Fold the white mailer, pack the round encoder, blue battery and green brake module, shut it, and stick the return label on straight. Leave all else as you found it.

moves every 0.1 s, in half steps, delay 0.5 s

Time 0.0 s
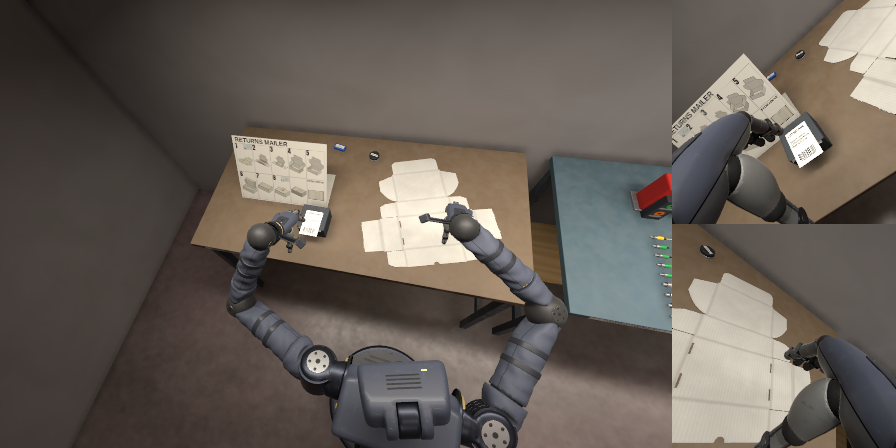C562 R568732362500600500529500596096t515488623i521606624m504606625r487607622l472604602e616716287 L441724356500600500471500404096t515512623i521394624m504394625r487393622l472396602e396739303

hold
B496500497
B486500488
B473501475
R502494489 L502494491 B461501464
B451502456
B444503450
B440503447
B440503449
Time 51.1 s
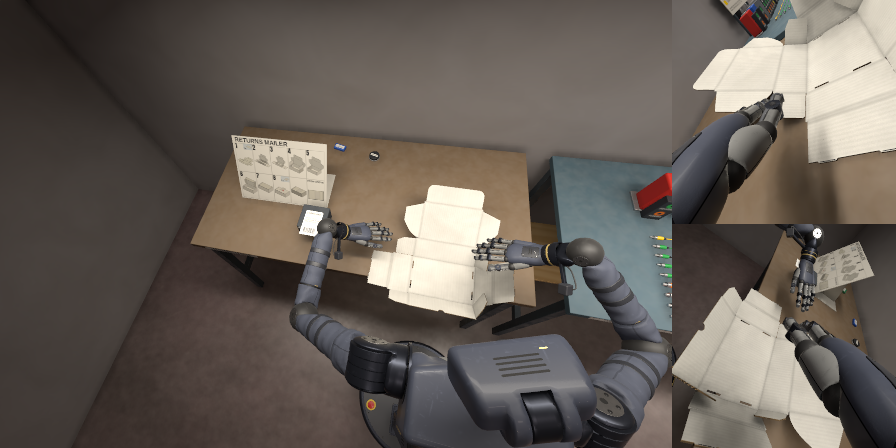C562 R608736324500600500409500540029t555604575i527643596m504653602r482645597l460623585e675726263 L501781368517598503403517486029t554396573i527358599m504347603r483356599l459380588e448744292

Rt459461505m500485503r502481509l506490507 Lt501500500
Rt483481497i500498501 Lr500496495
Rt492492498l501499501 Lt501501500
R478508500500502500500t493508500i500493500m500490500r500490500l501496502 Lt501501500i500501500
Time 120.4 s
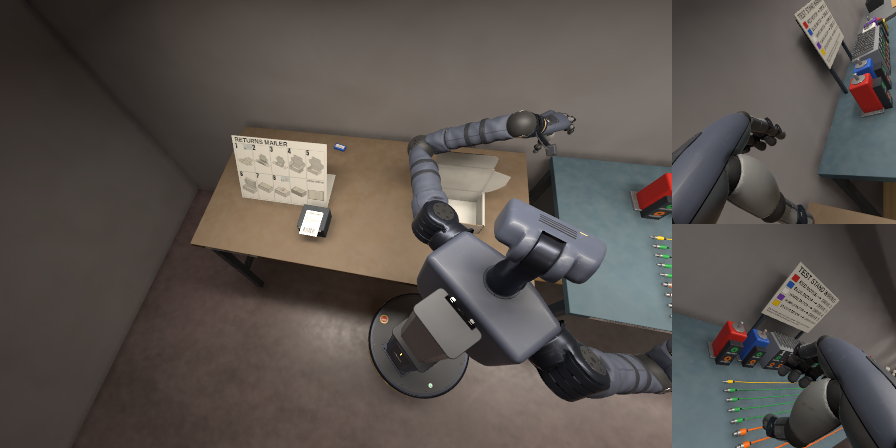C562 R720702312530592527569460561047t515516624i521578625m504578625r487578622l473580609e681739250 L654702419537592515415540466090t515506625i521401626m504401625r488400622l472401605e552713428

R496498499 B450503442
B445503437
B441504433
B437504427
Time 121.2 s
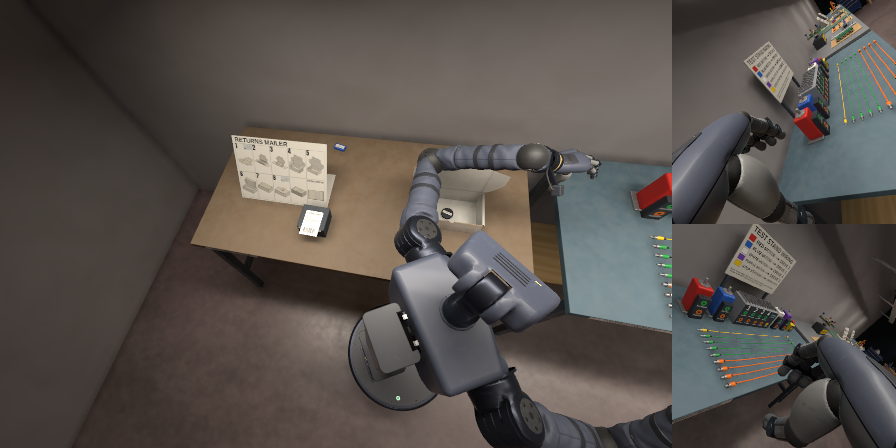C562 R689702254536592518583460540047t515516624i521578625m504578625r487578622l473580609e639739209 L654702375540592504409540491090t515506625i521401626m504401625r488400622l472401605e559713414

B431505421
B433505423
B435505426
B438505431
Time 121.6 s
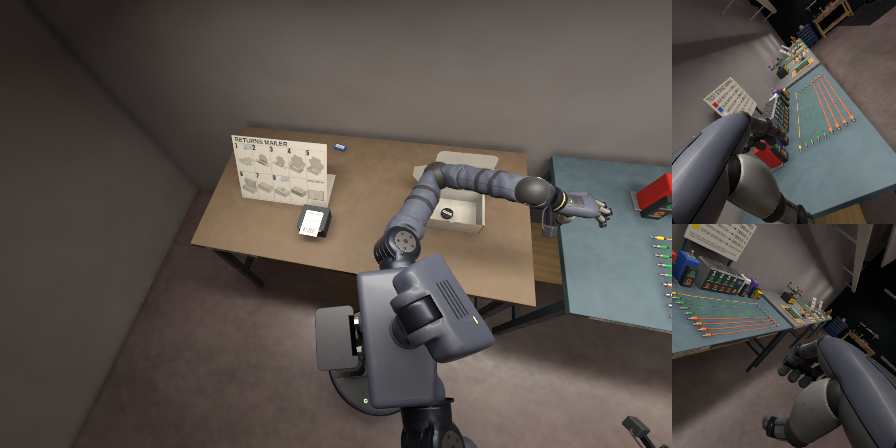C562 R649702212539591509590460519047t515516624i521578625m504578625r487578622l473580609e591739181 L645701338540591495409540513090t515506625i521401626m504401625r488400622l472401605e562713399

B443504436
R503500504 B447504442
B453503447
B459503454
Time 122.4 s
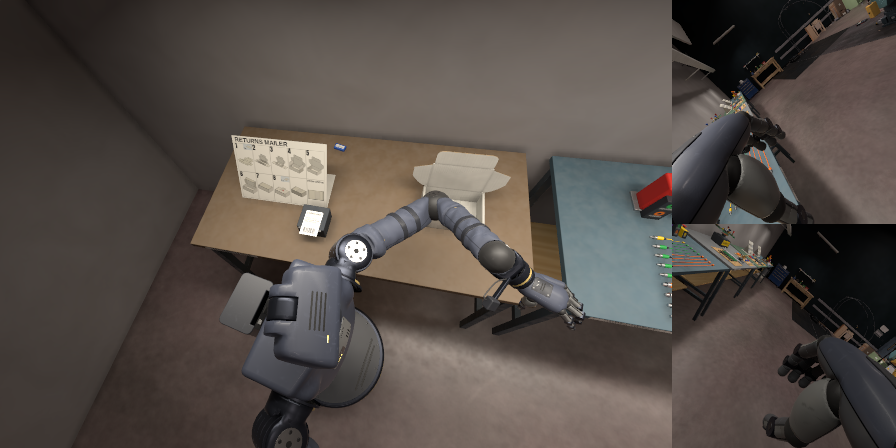C562 R555702165539591491589460478047t515516624i521578625m504578625r487578622l473580609e487739162 L605701280534591478424540550090t515506625i521401626m504401625r488400622l472401605e557713370

R508502500 L507504503
hold
L504502499
hold
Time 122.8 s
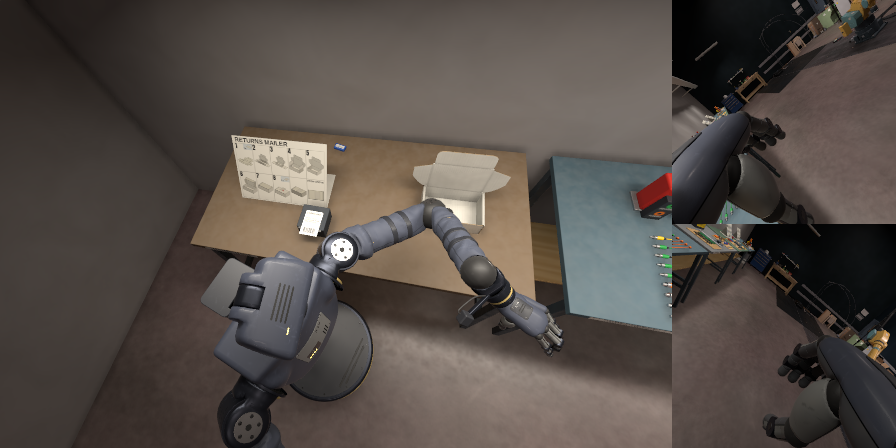C562 R528702160538591486586459468047t515516624i521578625m504578625r487578622l473580609e458739165 L591701269531591474430541559090t515506625i521401626m504401625r488400622l472401605e553713363

hold
hold
hold
hold
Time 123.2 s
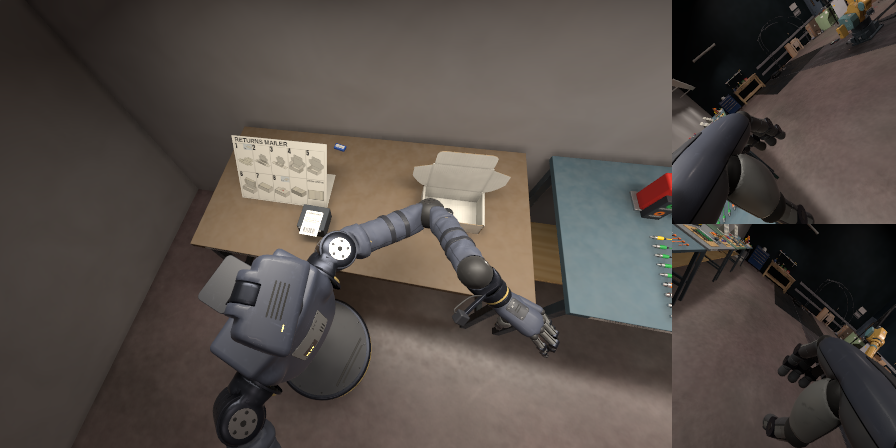C562 R527702161538592486586460468047t515516624i521578625m504578625r487578622l473580609e453739166 L590702269531591474430540559090t515506625i521401626m504401625r488400622l472401605e551713363

hold
hold
hold
B496500504
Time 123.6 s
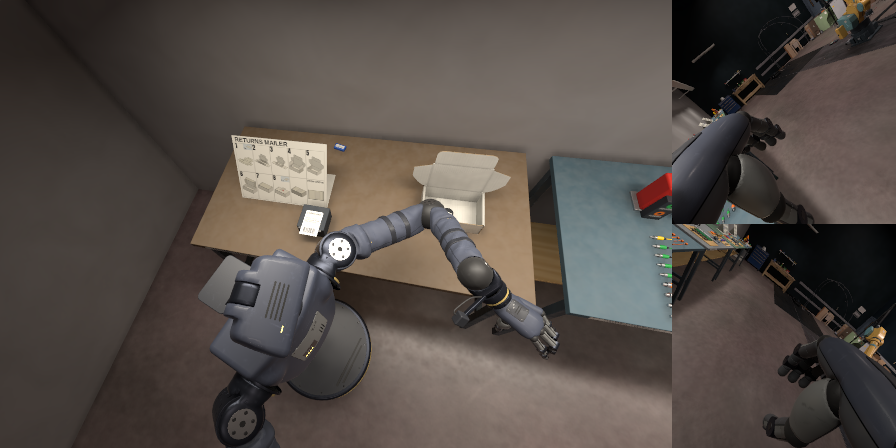C562 R526702160538591486585460467047t515516624i521578625m504578625r487578622l473580609e453739166 L589701268531591474431541560090t515506625i521401626m504401625r488400622l472401605e551713363

B488500511
B479500520
B471499531
R493494507 L493494507 B463498541
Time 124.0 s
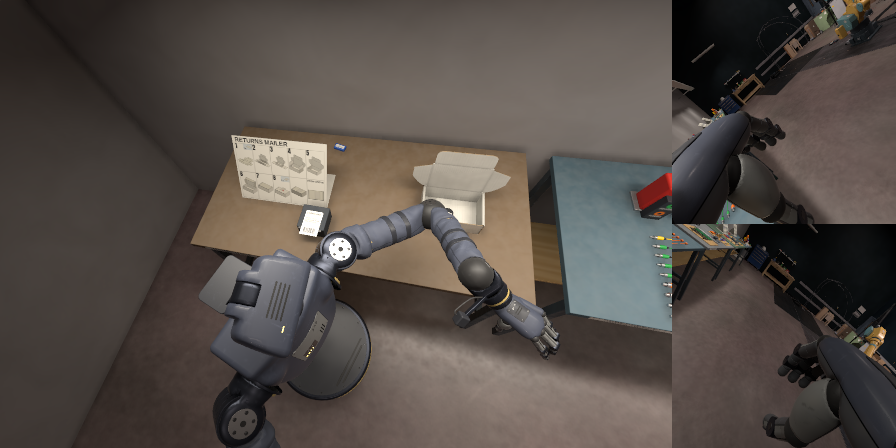C562 R526702160538592486585460467047t515516624i521578625m504578625r487578622l473580609e453739166 L590701268531591474431540560090t515506625i521401626m504401625r488400622l472401605e551713362

L498498509 B456497546
R501498504 B450497549
B445496553
L494496499 B440496557
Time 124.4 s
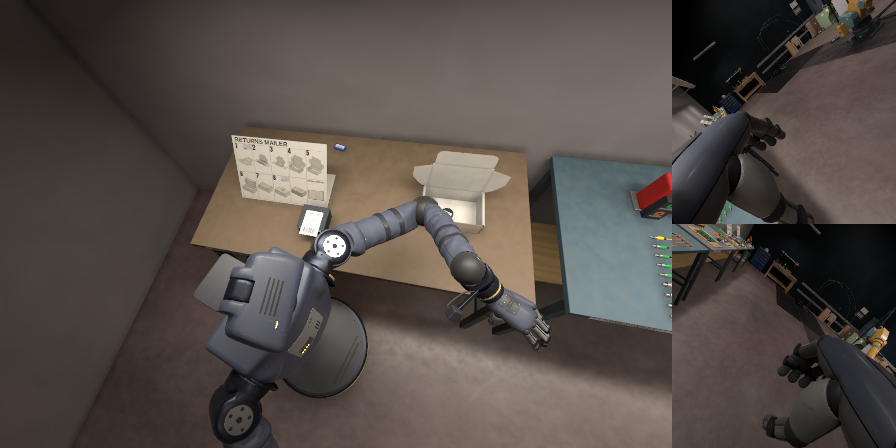C562 R524702165538592487586460469047t515516624i521578625m504578625r487578622l473580609e450739169 L585702274531592475429540558090t515506625i521401626m504401625r488400622l472401605e546713367

B435495558
B432495560
B431495560
B431495559
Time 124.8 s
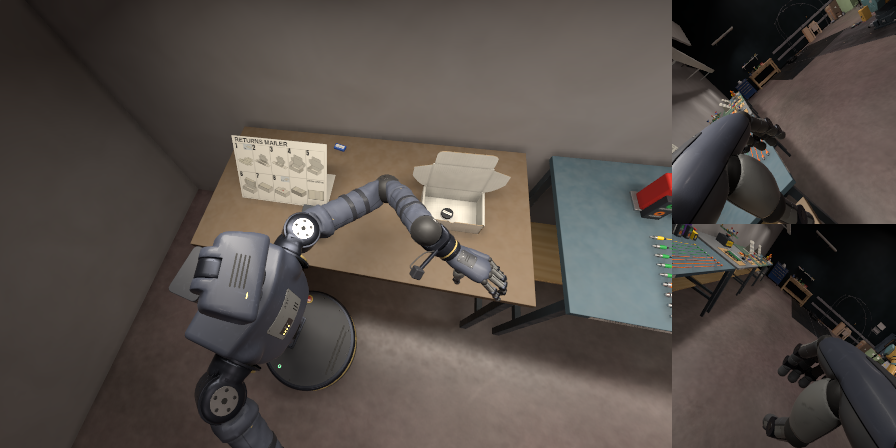C562 R521702188539592492590460481047t515516624i521578625m504578625r487578622l473580609e448739181 L567702305534592479422540548090t515506625i521401626m504401625r488400622l472401605e519713389

B431495558
B433495556
B436495553
B440496549
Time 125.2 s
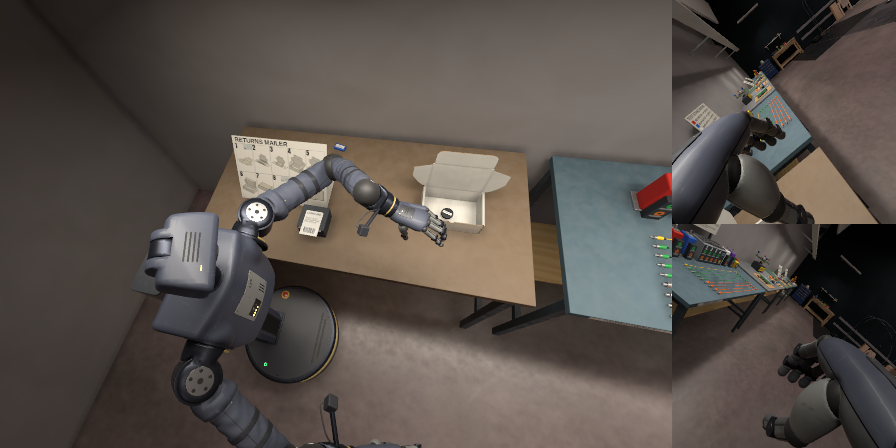C562 R512702218540592499592460497047t515516624i521578625m504578625r487578622l473580609e442739197 L536701341538591485415540533090t515506625i521401626m504401625r488400622l472401605e475712414

B444496544
B449497540
R502502498 B456497535
L504502497 B463498529
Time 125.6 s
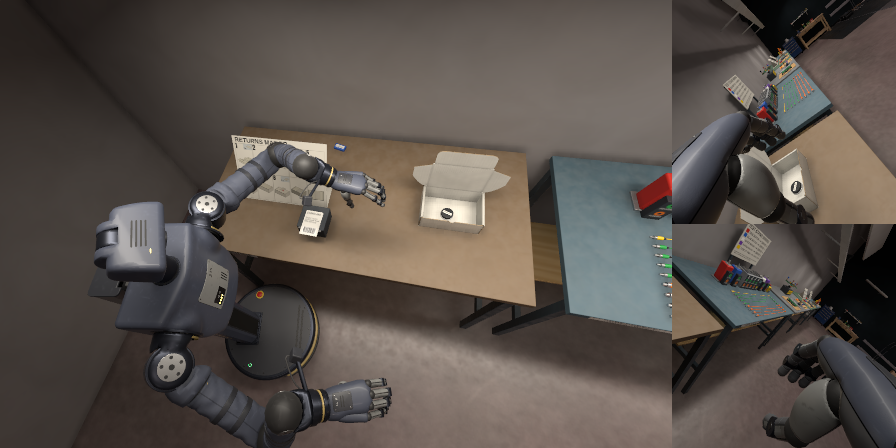C562 R496702246540592506590460514047t515516624i521578625m504578625r487578622l473580609e431739213 L497701372540591492410541517090t515506625i521401626m504401625r488400622l472401605e423713433

B471498522
B479498515
R505502497 L507502496 B488498508
B497499503
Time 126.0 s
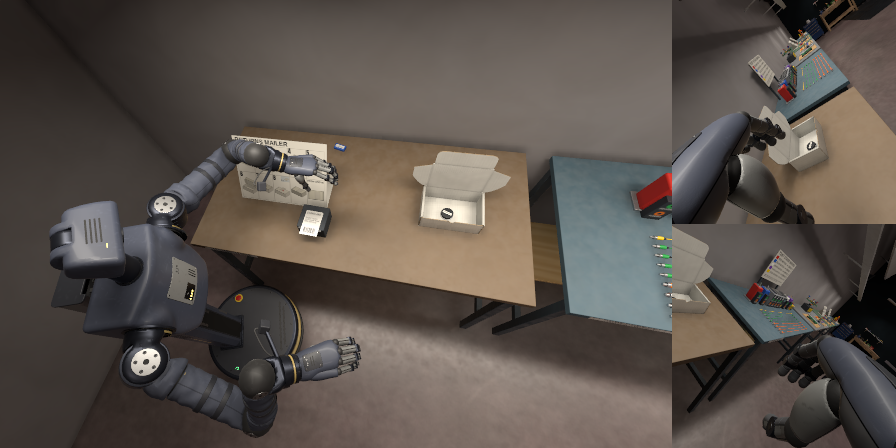C562 R479701266539591512587460527047t515516624i521578625m504578625r487578622l473580609e420739224 L462701390541591498409541504090t515506625i521401626m504401625r488400622l472401605e379713440

B508499510
R506504499 L506502501 B517499522
L505502505 B518499529
R505502507
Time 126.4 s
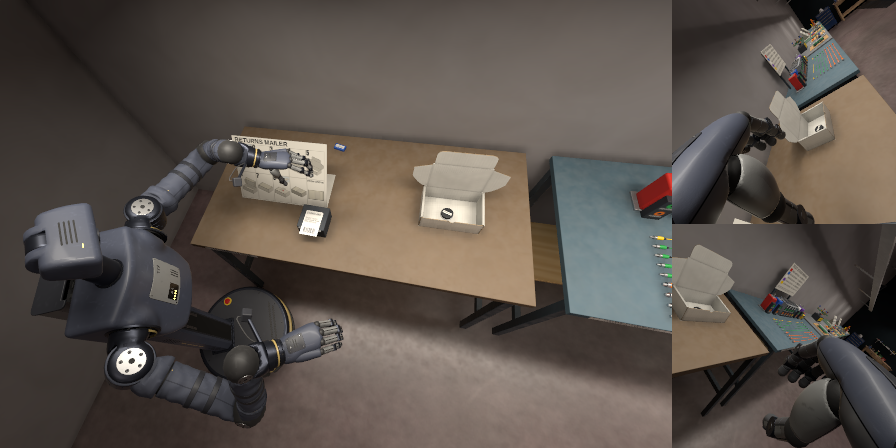C562 R470701274538591515585459533047t515516624i521578625m504578625r487578622l473580609e413739229 L444701397541591501409541498090t515506625i521401626m504401625r488400622l472401605e355713441

R495496503 L495498503 B503499511
R485492495 B501499502
B502499501
B503499502
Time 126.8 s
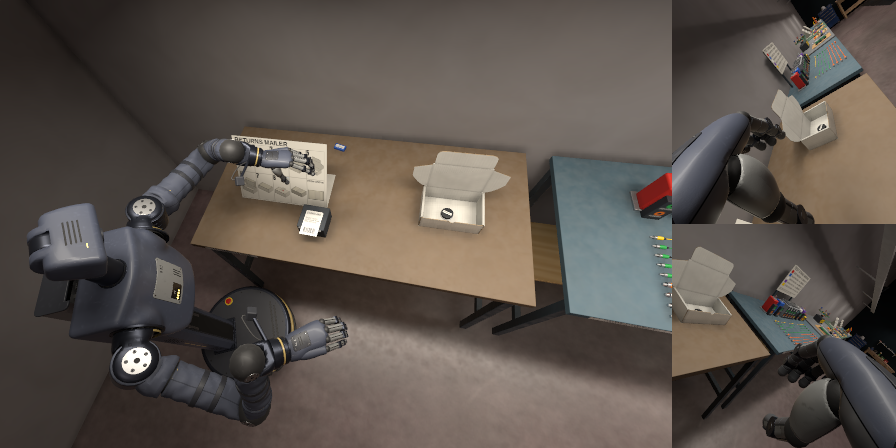C562 R475702277537591516585459535047t515516624i521578625m504578625r487578622l473580609e416739231 L447701400540591502409541496090t515506625i521401626m504401625r488400622l472401605e355713442

B504499504
B505499506
B506499508
B507499510
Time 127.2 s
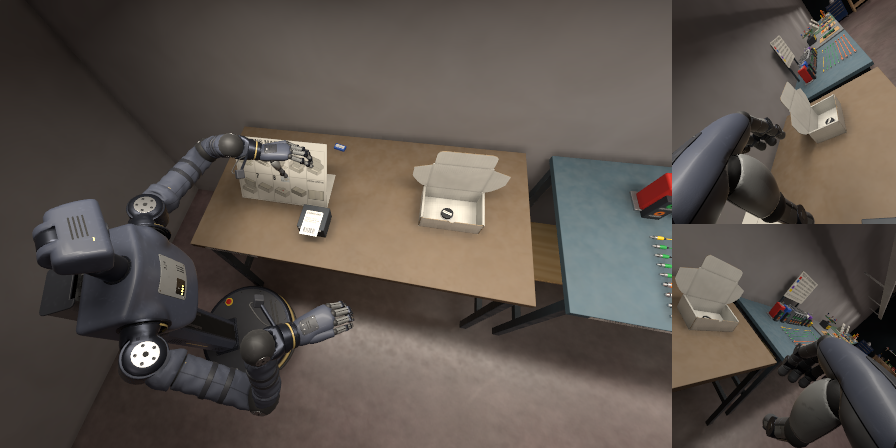C562 R477701284537591517583459538047t515516624i521578625m504578625r487578622l473580609e422739236 L445701405541591503409541493090t515506625i521401626m504401625r488400622l472401605e352713444

B507499511
B508499511
L502502502 B509499512
B509499514
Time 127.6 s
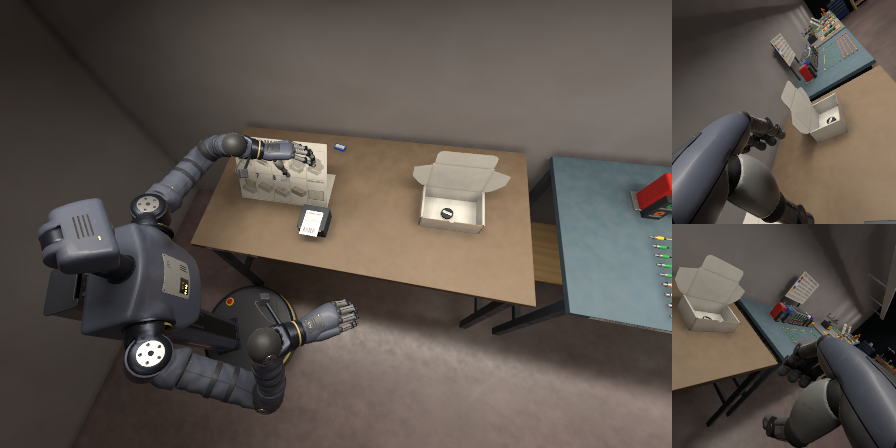C562 R480702286536592517583460539047t515516624i521578625m504578625r487578622l473580609e424739237 L447702407540592504409540492090t515506625i521401626m504401625r488400622l472401605e353713445

B509499515
B510499515
B510499516
B510499518
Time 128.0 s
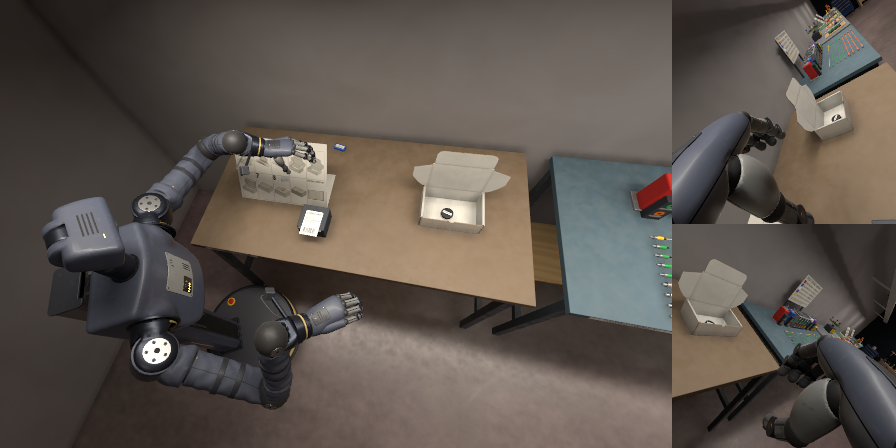C562 R484702291536592518582460541047t515516624i521578625m504578625r487578622l473580609e429739241 L448701411540591505409540490090t515506625i521401626m504401625r488400622l472401605e352713446

B511499518
B511499518
B510499519
B510499518
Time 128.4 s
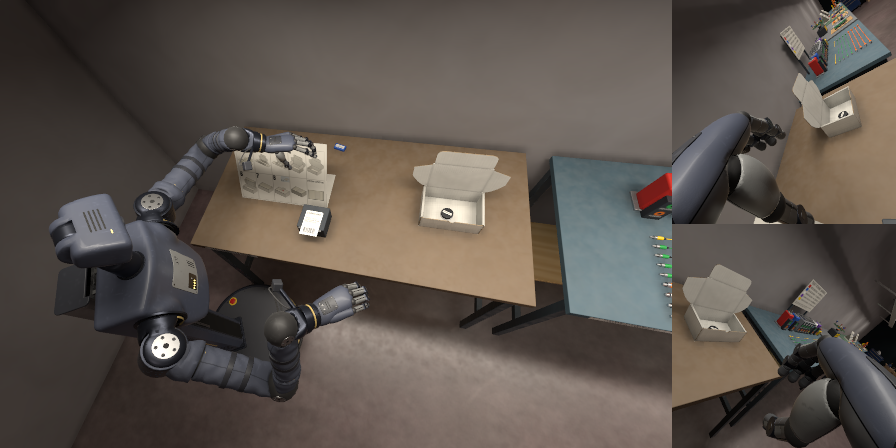C562 R488702297535591519581460543047t515516624i521578625m504578625r487578622l473580609e435739245 L448701416540591506410541487090t515506625i521401626m504401625r488400622l472401605e352713448

B511499517
B510500517
B510500518
B509500516
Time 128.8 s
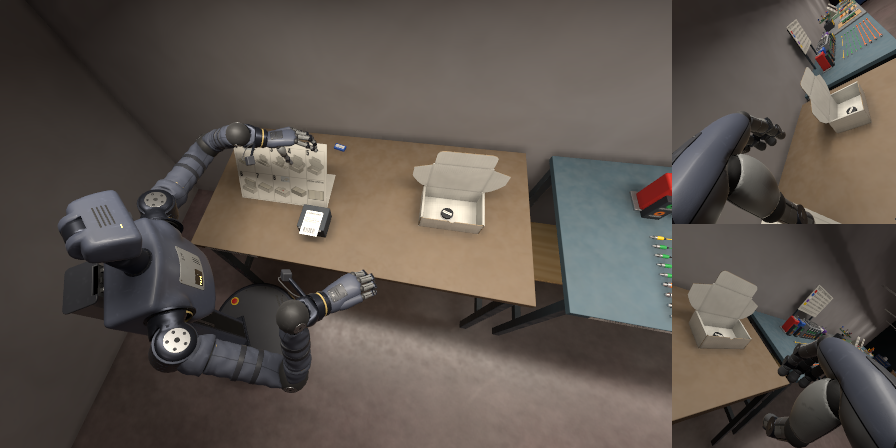C562 R493702305535592521579460546047t515516624i521578625m504578625r487578622l473580609e442739251 L448701422540591508410540483090t515506625i521401626m504401625r488400622l472401605e351713451

B509500515
B508500513
B508500512
B507500511
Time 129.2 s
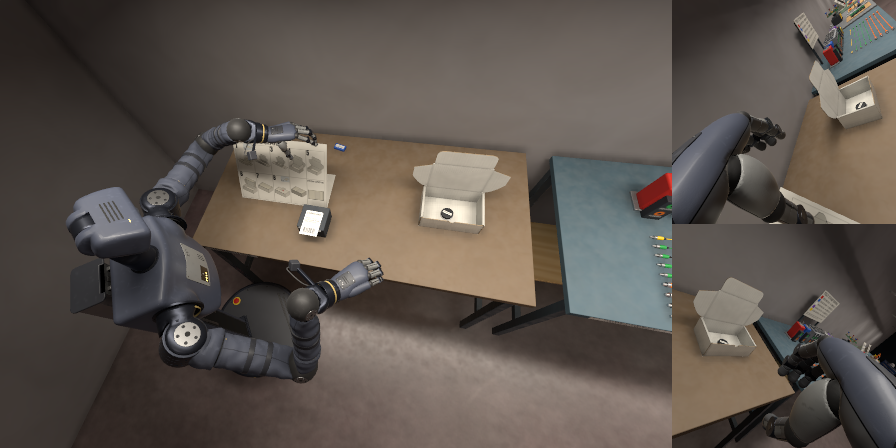C562 R498702313534592522577460550047t515516624i521578625m504578625r487578622l473580609e449739257 L448702428539591509411540479090t515506625i521401626m504401625r488400622l472401605e350713453

B506500510
B506500508
B505500506
B504500506
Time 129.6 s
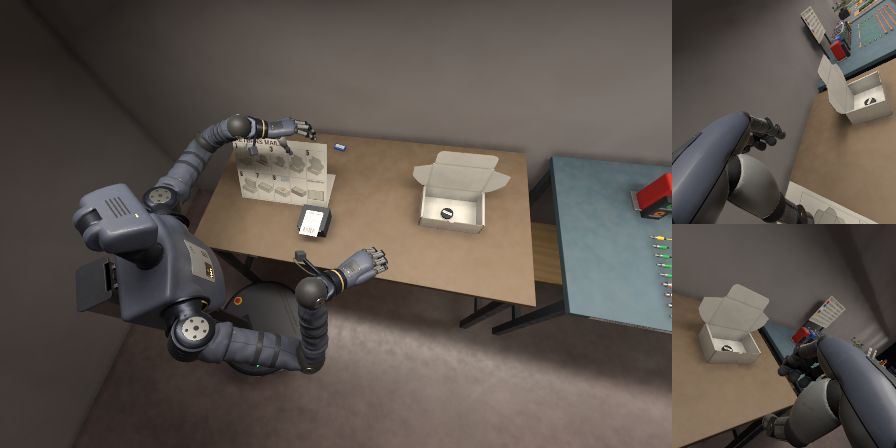C562 R501702320533592523575460552047t515516624i521578625m504578625r487578622l473580609e454739262 L447701434539591510412540476090t515506625i521401626m504401625r488400622l472401605e348713455

B503500504
B502500502
hold
hold
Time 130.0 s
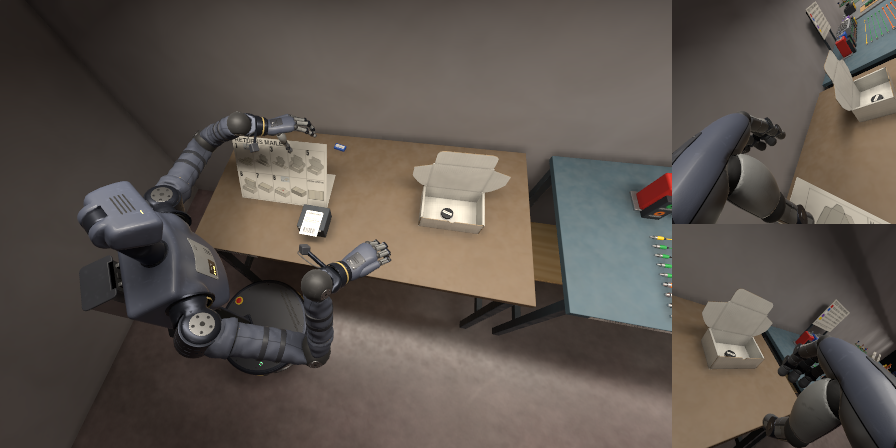C562 R503702325532592524574460554047t515516624i521578625m504578625r487578622l473580609e458739267 L447701437539591511412540474090t515506625i521401626m504401625r488400622l472401605e347713456

hold
B500500500
hold
hold
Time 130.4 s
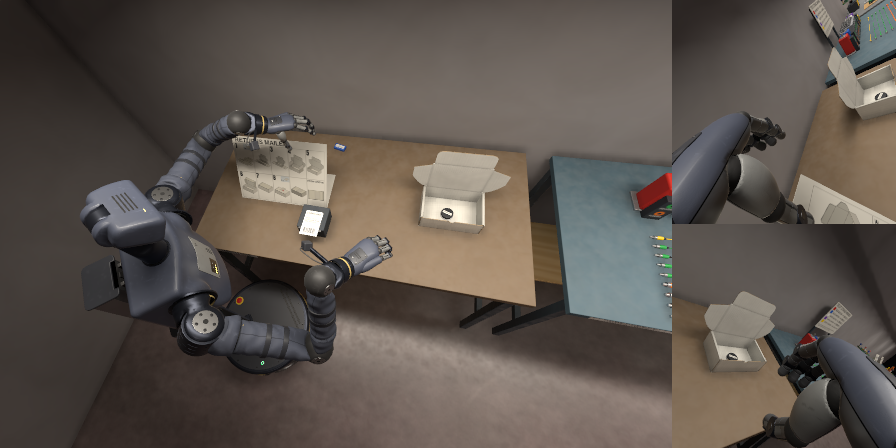C562 R504702328532592524573460555047t515516624i521578625m504578625r487578622l473580609e460739269 L446702439539591512413540473090t515506625i521401626m504401625r488400622l472401605e346713457

hold
hold
hold
hold
